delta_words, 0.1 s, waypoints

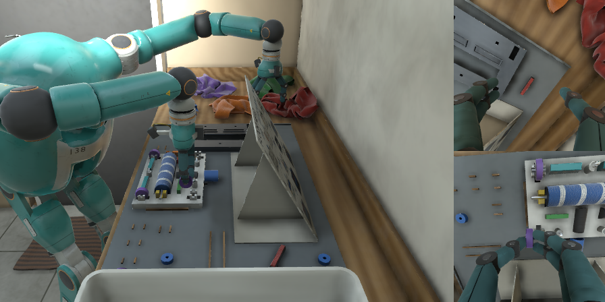R -102 496 767, -1 100 -1, -1 1 100, 8, tips 0 -12 146, 12 13 147, -12 12 147. L 143 472 1199, 0 100 0, 88 0 48, 99, tips 0 59 146, 12 -58 146, -12 -58 147. Base. Camera 606, 0 49 87, 100 0 0

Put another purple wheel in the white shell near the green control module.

R right 14 down 22 away 24 cw 1 close 8t500509497i500494498m500493497 L right 0 tipaway 0 open 1t500500500i500500501m500500500 B500500500
